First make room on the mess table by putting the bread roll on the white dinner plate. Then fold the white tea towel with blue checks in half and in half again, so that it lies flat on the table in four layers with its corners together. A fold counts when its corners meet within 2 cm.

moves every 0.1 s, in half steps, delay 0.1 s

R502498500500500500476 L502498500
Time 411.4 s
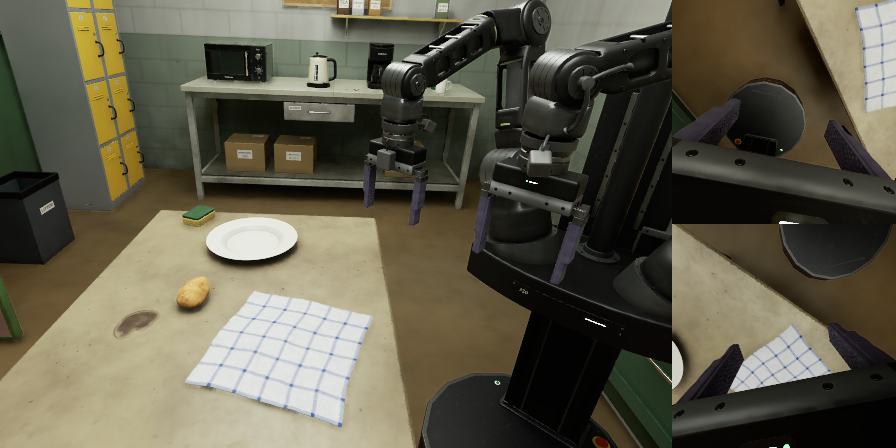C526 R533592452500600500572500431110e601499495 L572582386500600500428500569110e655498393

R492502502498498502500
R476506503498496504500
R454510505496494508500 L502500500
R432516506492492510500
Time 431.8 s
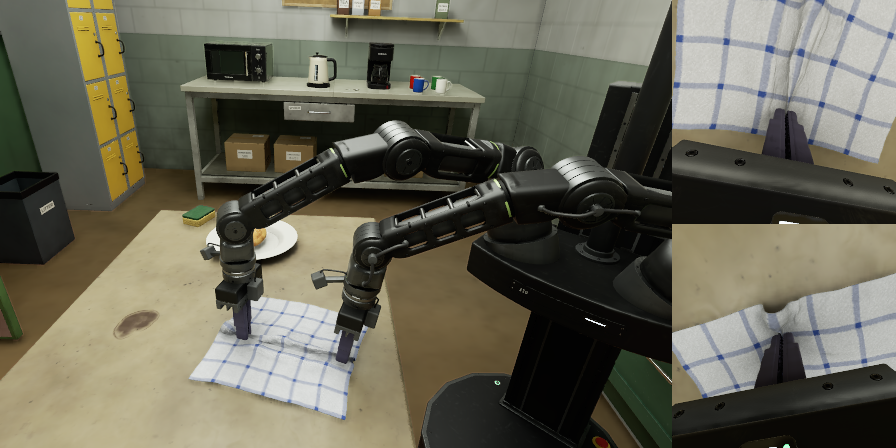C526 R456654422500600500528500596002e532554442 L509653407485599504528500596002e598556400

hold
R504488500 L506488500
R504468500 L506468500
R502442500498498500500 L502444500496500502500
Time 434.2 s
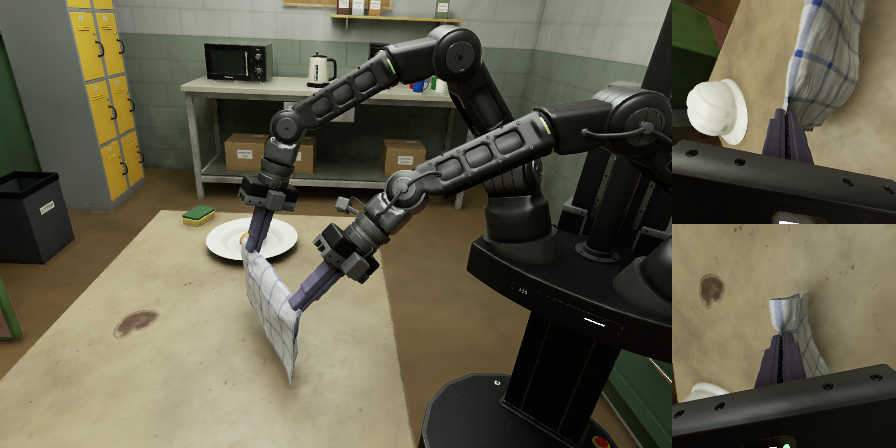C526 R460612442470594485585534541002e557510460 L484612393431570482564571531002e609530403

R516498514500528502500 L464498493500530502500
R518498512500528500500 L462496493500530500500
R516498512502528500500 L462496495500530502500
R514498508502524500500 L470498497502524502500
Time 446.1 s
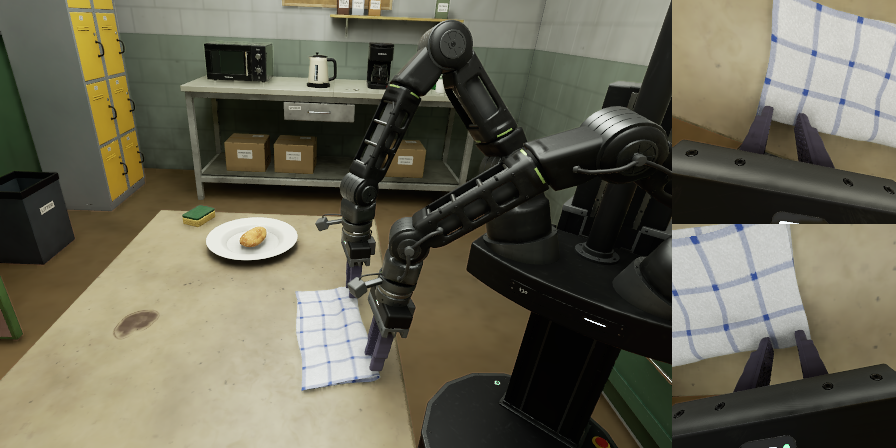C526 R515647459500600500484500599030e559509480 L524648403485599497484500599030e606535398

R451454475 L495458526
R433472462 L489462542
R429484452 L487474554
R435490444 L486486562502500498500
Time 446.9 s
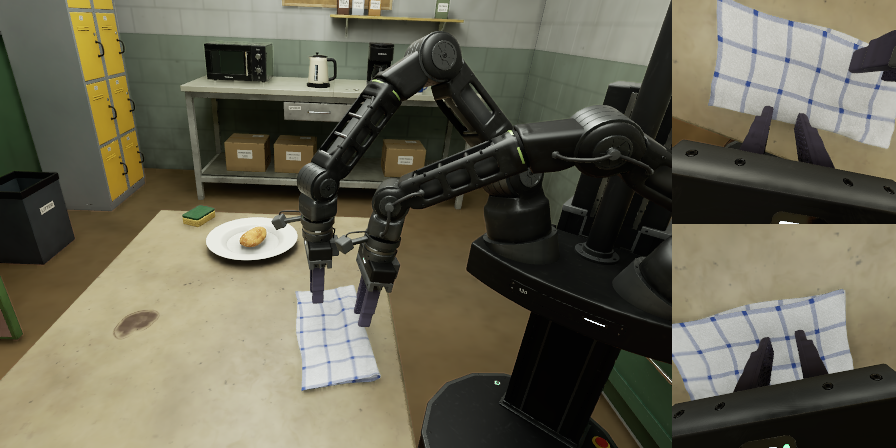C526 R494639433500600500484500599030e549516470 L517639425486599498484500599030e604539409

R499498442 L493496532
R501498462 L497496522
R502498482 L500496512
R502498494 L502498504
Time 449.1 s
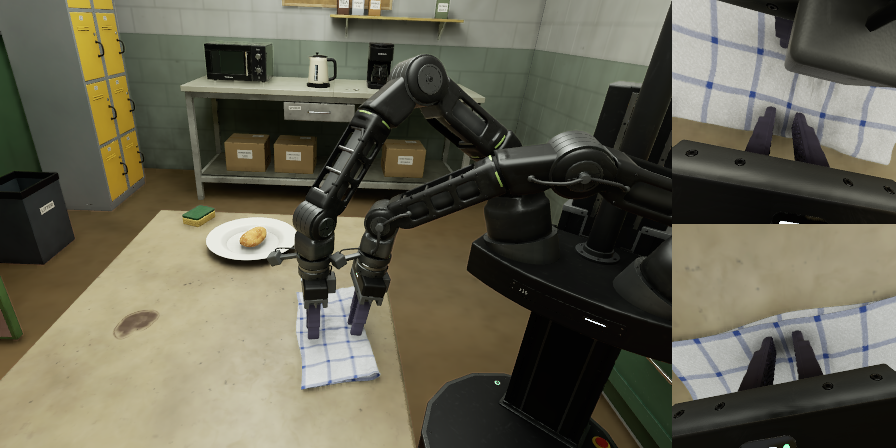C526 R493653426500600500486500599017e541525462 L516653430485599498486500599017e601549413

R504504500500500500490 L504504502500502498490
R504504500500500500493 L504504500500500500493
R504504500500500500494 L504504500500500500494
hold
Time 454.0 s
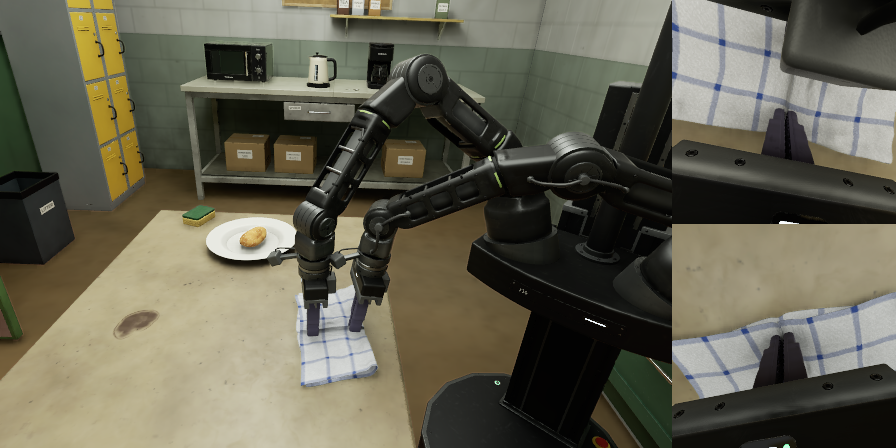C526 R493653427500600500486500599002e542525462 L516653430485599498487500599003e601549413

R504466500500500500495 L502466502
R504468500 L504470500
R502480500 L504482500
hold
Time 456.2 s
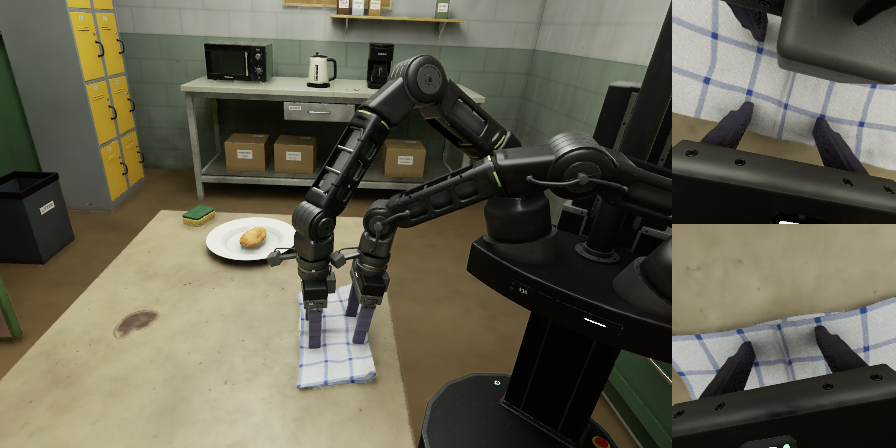C526 R493653426500600500486500599087e541525462 L516653430485599498486500599087e601550413

R504504502
hold
hold
hold
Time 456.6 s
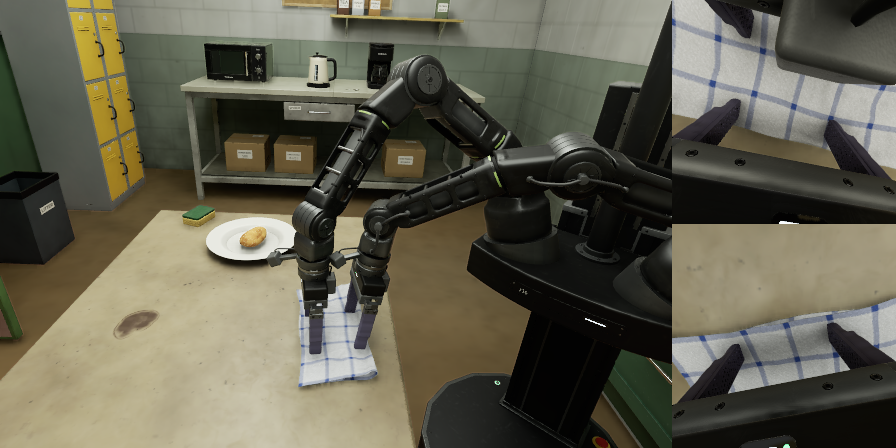C526 R493653426500600500486500599108e541525462 L516653430485599498486500599109e601550413

hold
R504494502 L504492500
R504482502500500500490 L504480500500500502490
R502468500500500500490 L502468500500500502490
R504460500500500500460 L504462500500500500490
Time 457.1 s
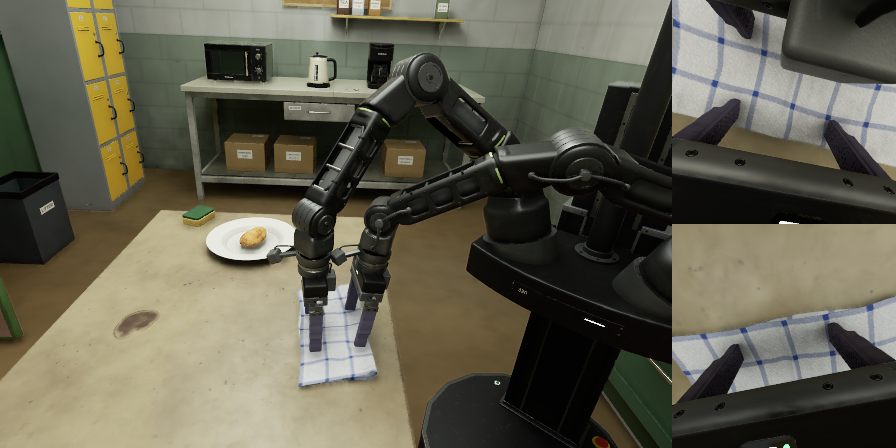C526 R493650426500600500486500599110e543523463 L516650430485599498486500599110e602547413

R502460500500500500460 L502460500
R502462500500500500461 L504462500500500500460
R502468500 L502468500500500500464
R502478500 L502478500
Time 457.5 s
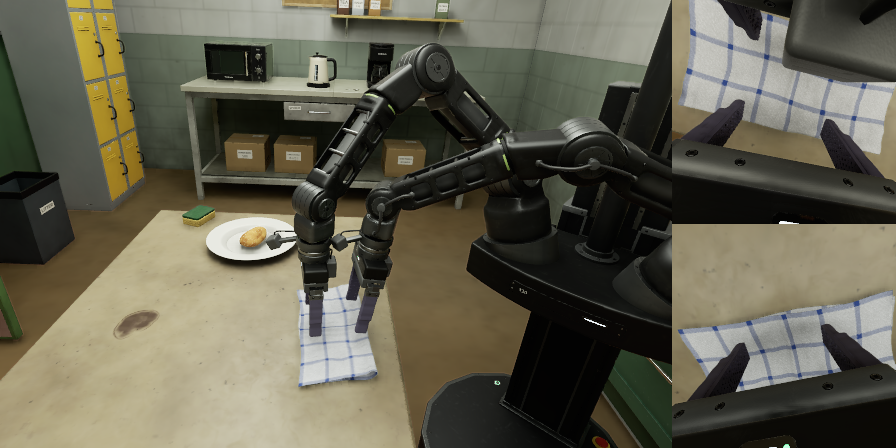C526 R493642426500600500486500599085e546520465 L516642430485599498486500599100e603543413

R502488500 L502488500
hold
hold
hold
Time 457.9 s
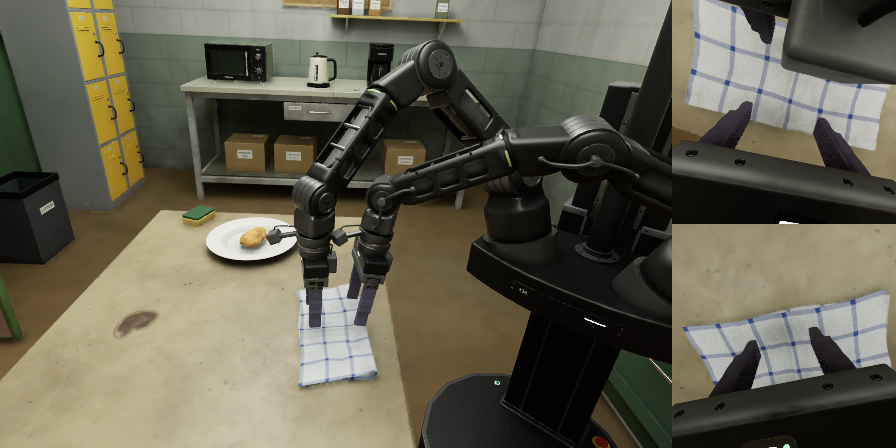C526 R493641426500600500486500599064e546519465 L516641430485599498486500599071e603542413

hold
hold
R504498512500500500466 L504500492500500500466
R503498530 L506500484
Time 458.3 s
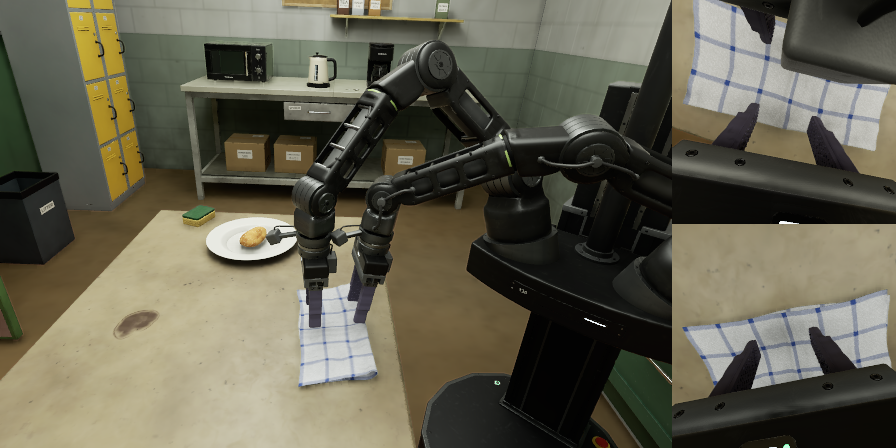C526 R493641428500600500486500599064e546519466 L516641429485599498486500599064e603542412

R505500550 L509502474
R506500564 L511506464
R508502570 L509506456
R516502572 L511506450
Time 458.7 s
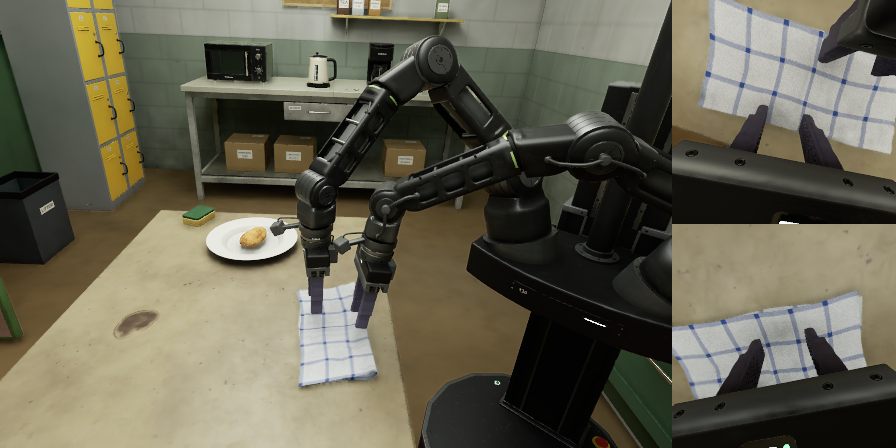C526 R494642440500600500486500599045e548517472 L518642422485599498486500599034e604540408

R532506567 L513510448500500498500
R549508557 L513508448500500494500
R561508548 L513510448500500490500
R567510540 L513512450502500488500
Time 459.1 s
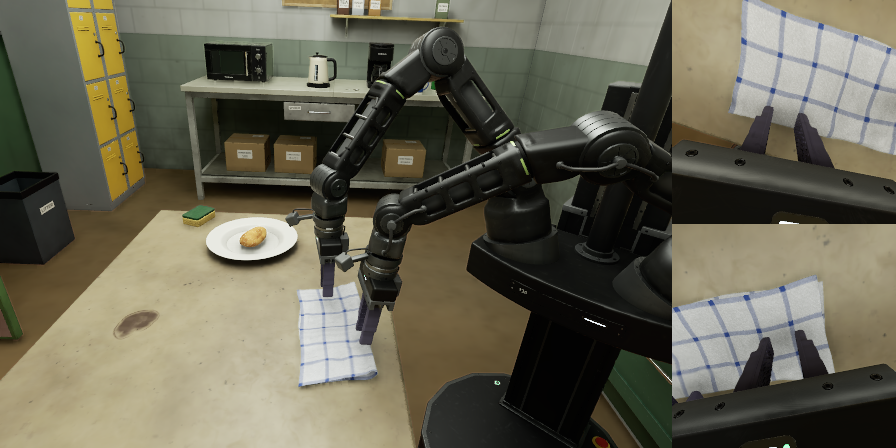C526 R503644453500600500486500599030e554512478 L520644410489599498486500599030e603540402

R565514536 L511516458502500488500
R559518530 L511518470502500488500
R542522519500500500500 L510518484500500490500
R524522511 L508516492500500492500
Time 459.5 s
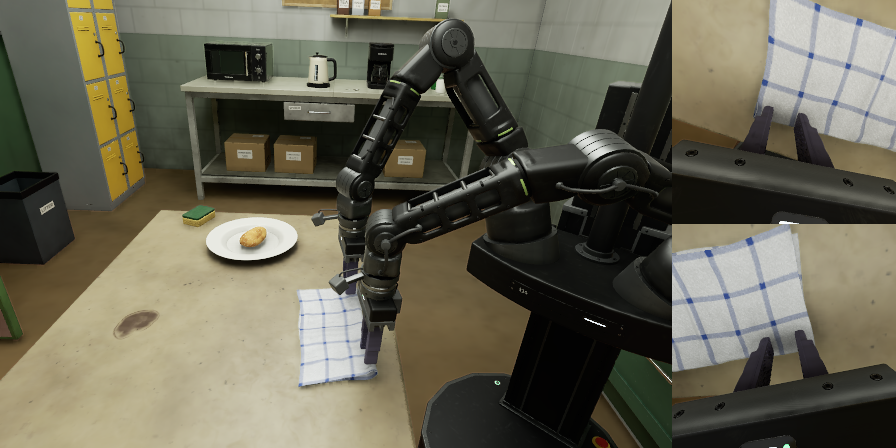C526 R515648460500600500486500599030e558510481 L522649404498600500486500599030e601547398

R518518506 L510514500
R518514504 L514514504
R518512504 L518510504
R516510504 L518510504
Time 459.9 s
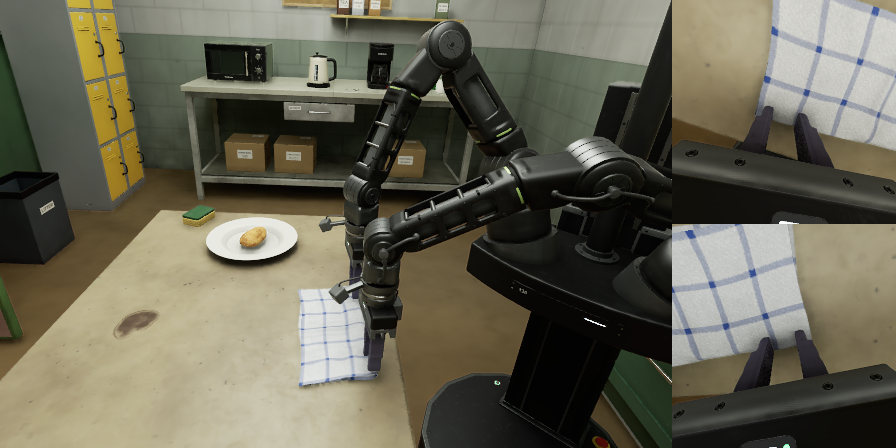C526 R519652461500600500486500599030e557510481 L524652404500600500486500599030e601547398

R512506504
hold
L502498500
hold
R502496498
R502484498 L504490500
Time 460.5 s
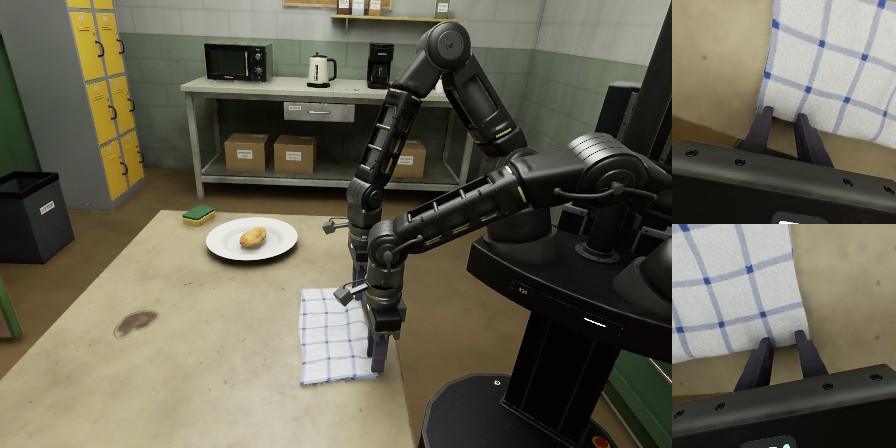C526 R520653462500600500486500599030e557511481 L525653404500600500486500599030e601546398

R498468498500502502534 L502478502500500500534
R486452494 L502466506500502502500
R470444487 L500460510500502506500
R447454477500502500500 L495458524500502510500
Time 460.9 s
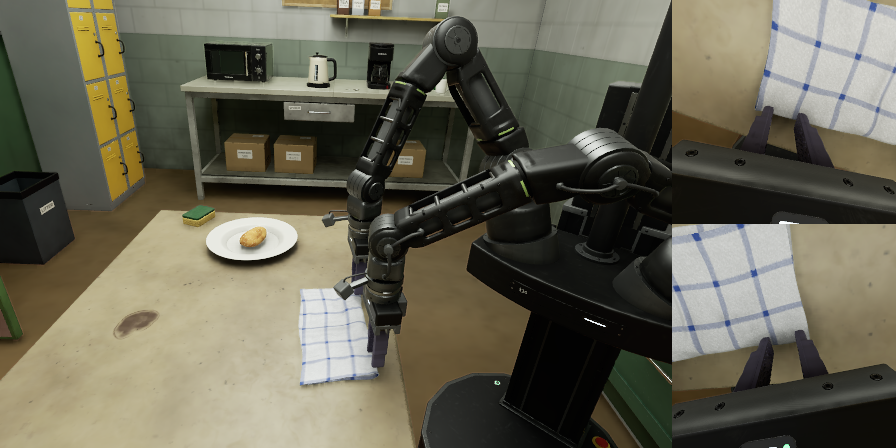C526 R517645460499600500487500599030e562507483 L525648405499600500487500599037e603542398

R429472468500504500500 L491460540498504512500
R423486460500504500500 L485472554498504512500
R427490452500504500500 L482484562500504512500
R446492437 L486490564500504510500
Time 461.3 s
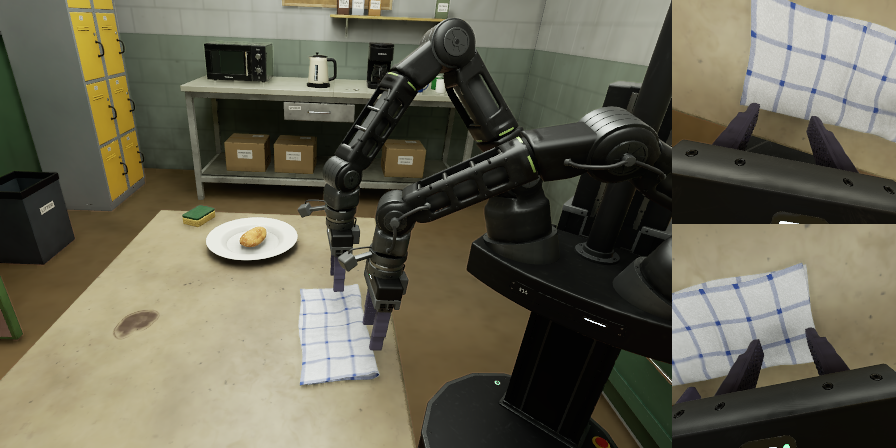C526 R502640453500600500490500599064e554512478 L522641415490599499489500599064e605537404

R466494423500502502500 L486492562500502508500
R482496420 L487494554
R494498426 L489494544500500502500
R499498442 L493496534
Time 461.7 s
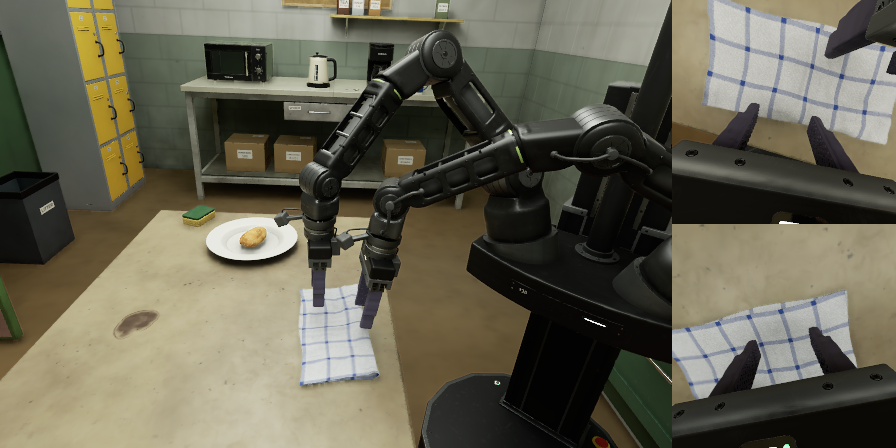C526 R494639436500600500491500600064e549516470 L519640427486599499491500600064e604539410

R501498460 L495496524
R503498480 L500496512
hold
hold
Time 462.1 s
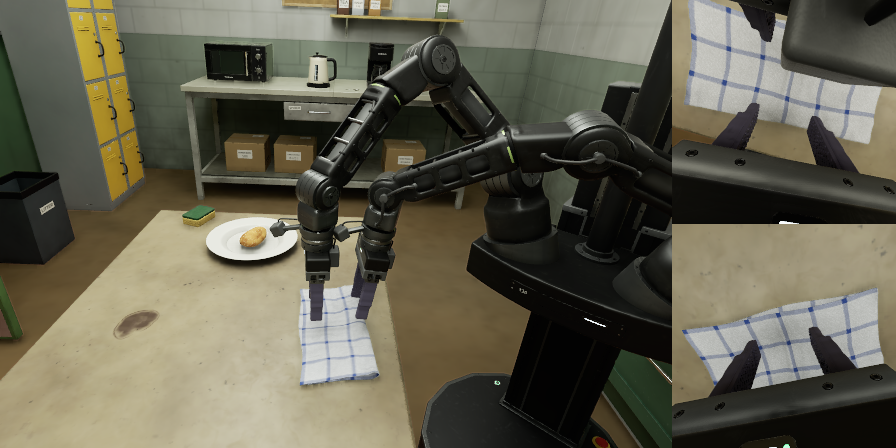C526 R494639429499600500491500600064e548517467 L518639432485599499491500600064e604540412

hold
hold
hold
R502510500 L502512498
R502526500500500498500 L502526498
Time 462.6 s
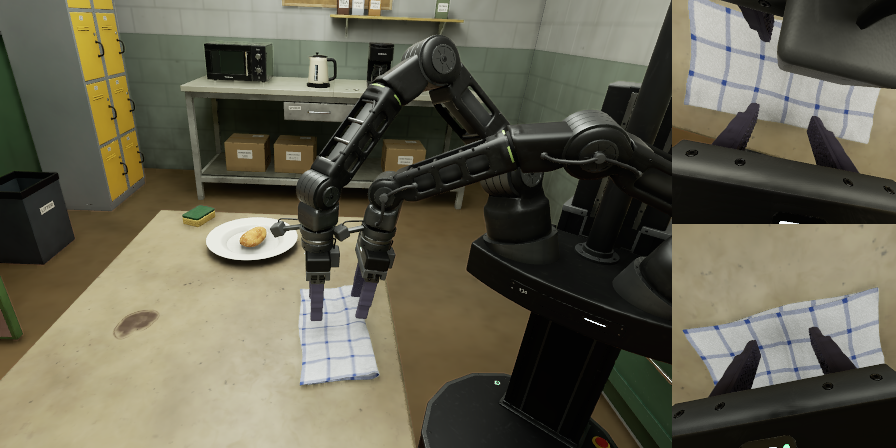C526 R494640429499600500491500600064e548517467 L517640432485599499491500600064e604541412

R502542500 L502540498
R502550500 L502548498
R502546500 L502546498
R502536500e486520484 L502538500
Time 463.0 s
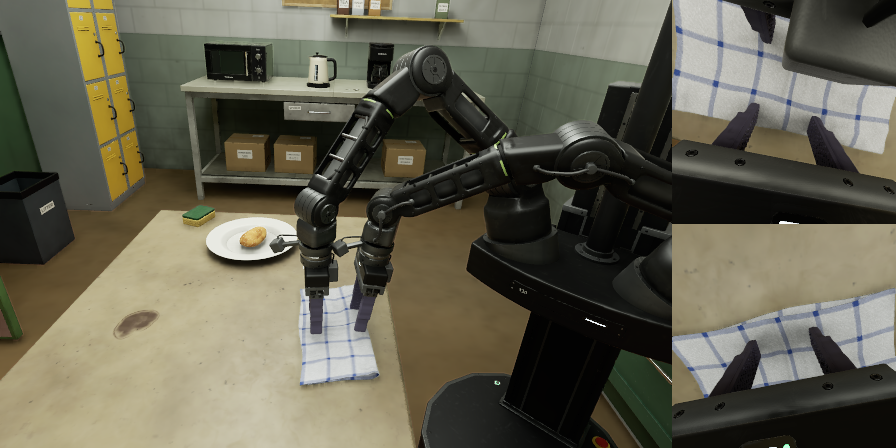C526 R494650429501600500491500600064e543523465 L517650431485599499491500600064e602546413

R502524500 L502524500
R502514500 L502512500
R502504500 L502504500
hold
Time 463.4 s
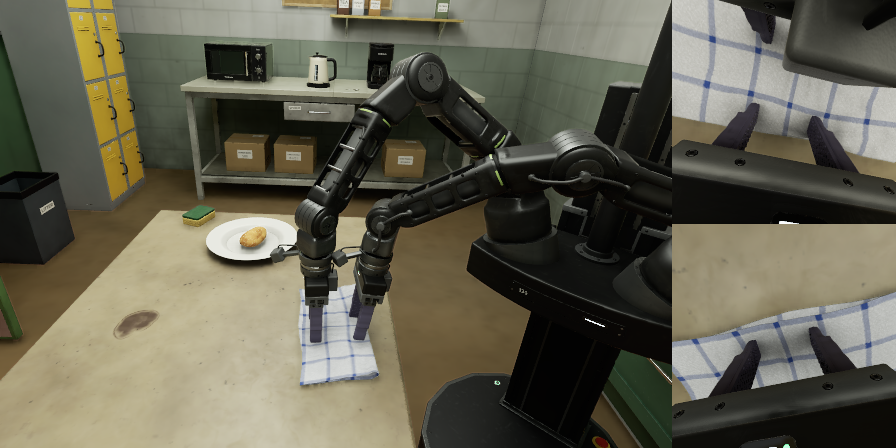C526 R494653429500600500491500600064e542524463 L517653431485599499491500600064e601548413

hold
R502504500500500500490 L504504500500502500490
R502504500500500500490 L504504500500502500490
R502504500500500500490 L502504500500500500490
hold
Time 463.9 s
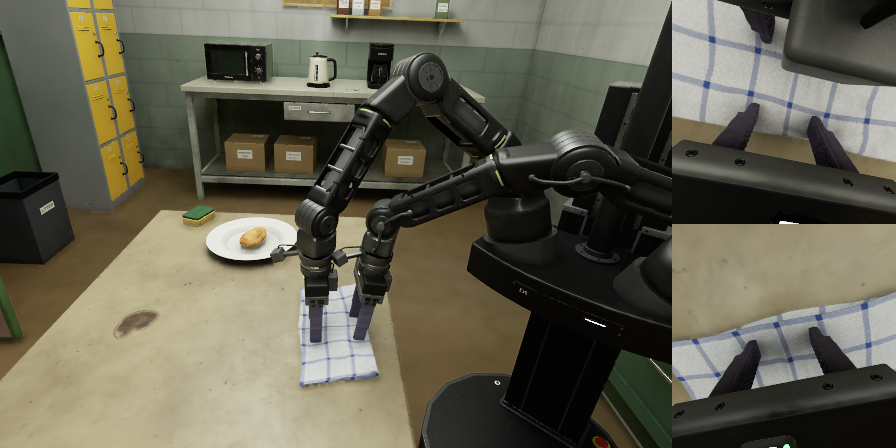C526 R494653429500600500491500600061e542524463 L517653431485599499491500600064e601549413

R504504500500500500490 L504504500500500500490
R504504500500500500490 L504504500500500500490
R504504500500500500490 L504504500500500500490
R504504502500500500490 L504504500500500500490
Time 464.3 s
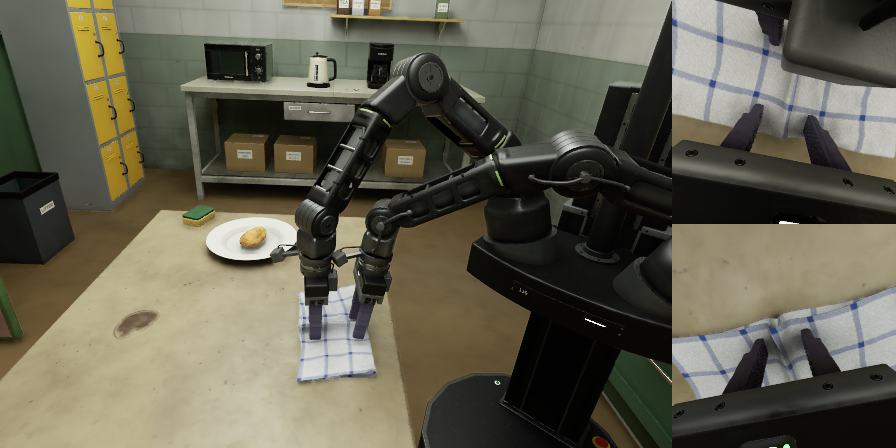C526 R494653429500600500491500600041e542524463 L517653431485599499491500600054e601549413

R504504502500500500490 L504504500500500500490
R504504502500500500490 L504504500500500500490
R504504500500500500490 L504504500500500500490
R504504500500500498490 L504504500500500500490
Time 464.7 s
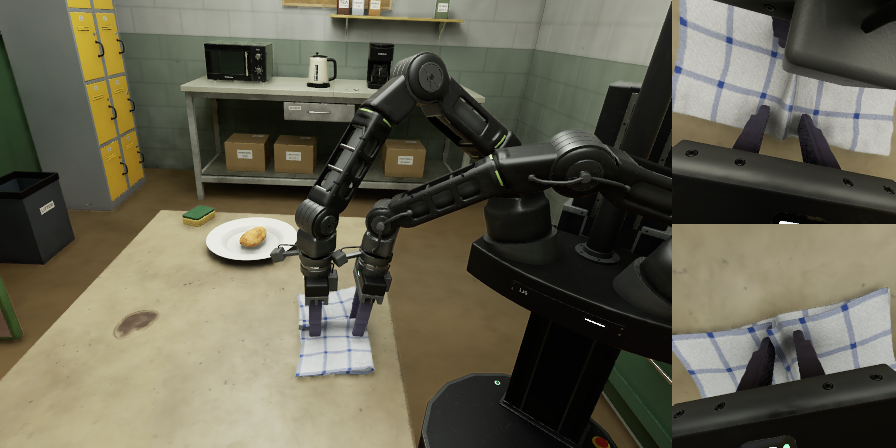C526 R494653429500600500491500600022e542524463 L517653431485599499491500600034e601548413

R504504500500500498490 L504504500500500500490
R504504500500500500492 L504504500500500500490
R504506502500500500495 L504504500500500500490
R504506502500500500495 L506504500500502500492
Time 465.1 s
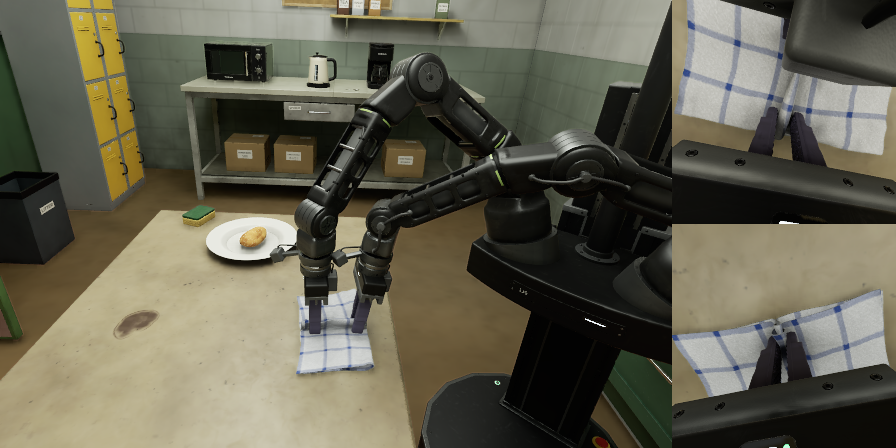C526 R494653429500600500491500600007e542524463 L517653431485599499491500600014e601548413

L506504502500502500493
L504504502500500498495
L504504502500500498495
L504504500500500500500
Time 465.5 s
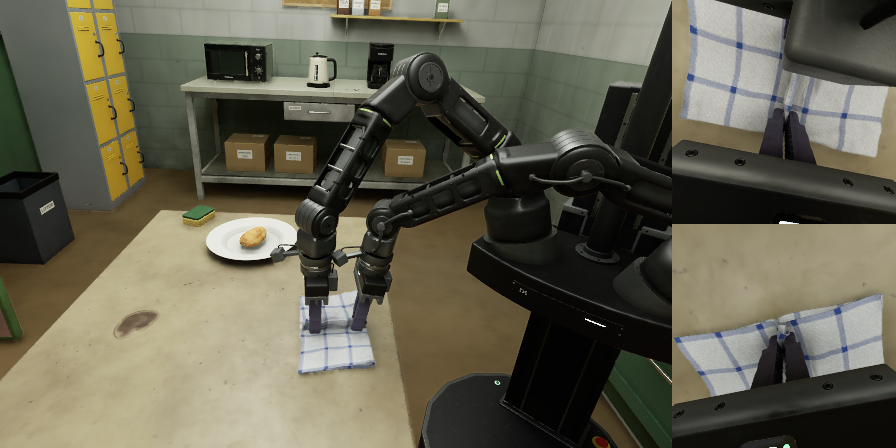C526 R494653429500600500491500600007e542524463 L517653431485599499491500600004e601549413

hold
hold
R502488508 L504488506500500500490
R502470516 L504470516
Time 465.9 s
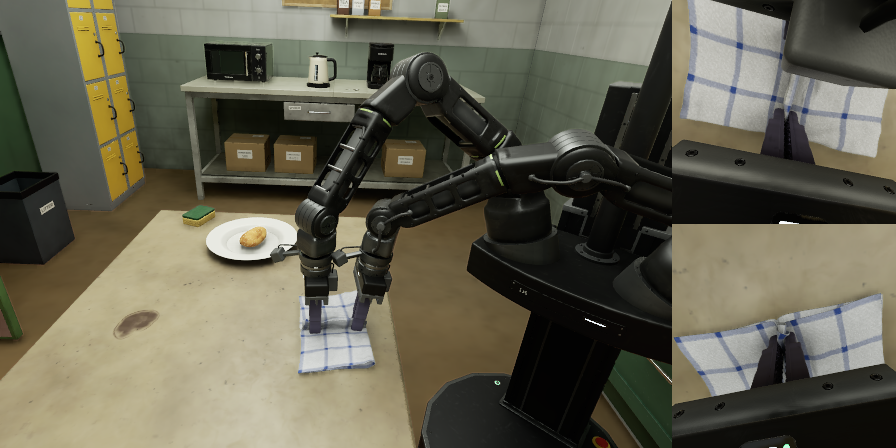C526 R494653429500600500491500600006e542524464 L517653431485599499491500600004e601548413

R501450528 L503450530
R501438540 L501440542
R499440554504500500500 L499442556504500500500
R496448566510500500500 L498448564510500500500
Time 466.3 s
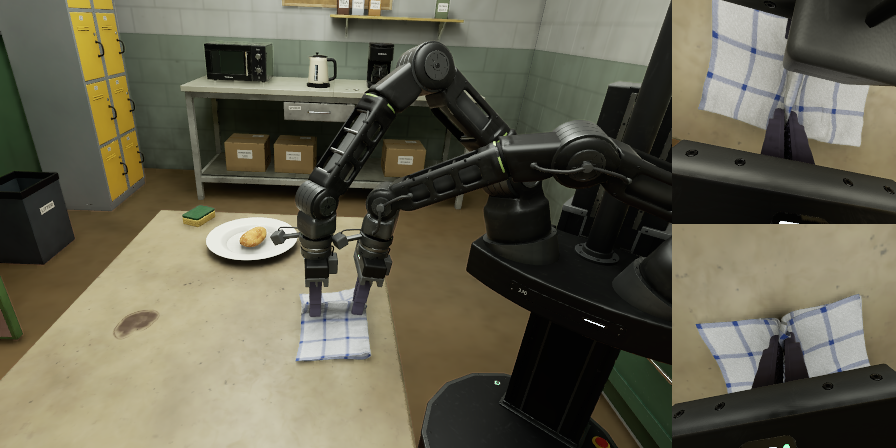C526 R494642436500600500491500600005e548517470 L517643439485599499491500600004e603545417

R494456574516500500500 L496456572514500500500
R496462576520500501500 L496462578518500502500
R496466578522500503500 L496468580522500503500
R496466578522500503500 L496468578522500503500
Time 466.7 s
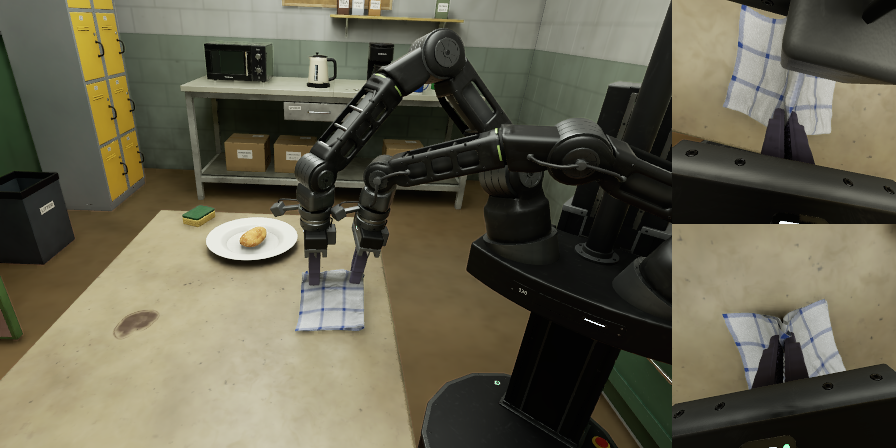C526 R492633453499599512491488599005e553513474 L515633455484598510491488599004e603545420

R496464578522500503500 L496464576522500501500
R494458574522500503500 L498458574522500501500
R496448560522500503500 L498450560522500503500
R499442544522500501500 L499444544520500503500
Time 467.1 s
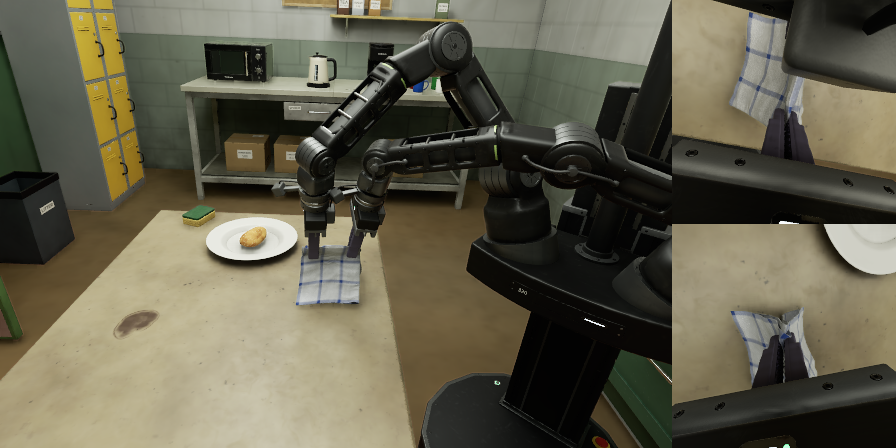C526 R491625469498596528492472596005e557510476 L514625471483595526491472596004e603547421

R499448524518500500500 L501448524518500502500
R502462508514500500500 L502462510514500502500
R502478502 L502478502
L504492500
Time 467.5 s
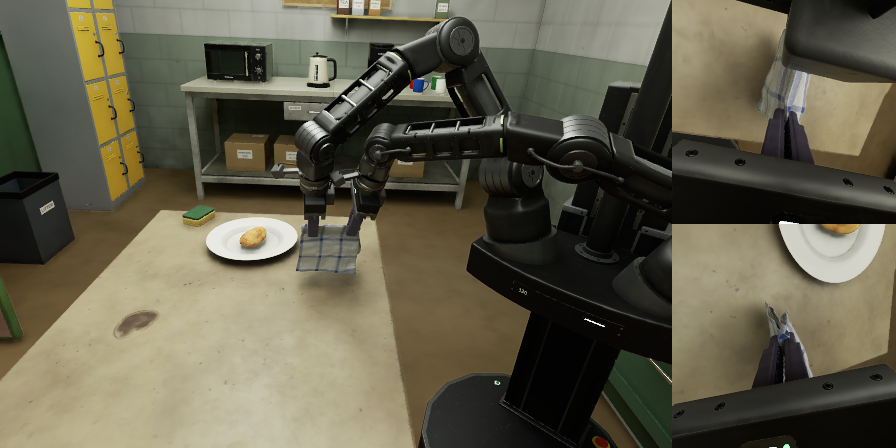C526 R490615474497592539492461592005e559508476 L513616476482591537492461592004e604544418

hold
hold
hold
hold
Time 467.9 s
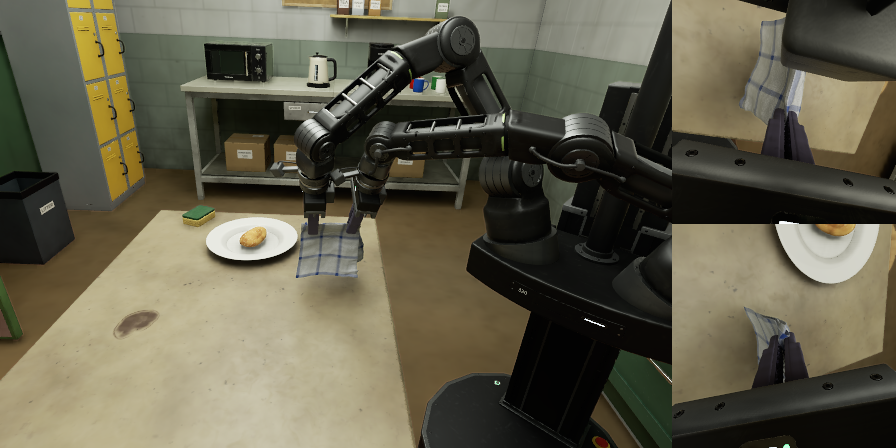C526 R490615474497592539492461592005e559508476 L514615476482591537492461592004e604543418

hold
R502508486504500502500 L504506486504500500500
R505518470506500504500 L505516472508500500500
R505530454510500502500 L505530456512500500500
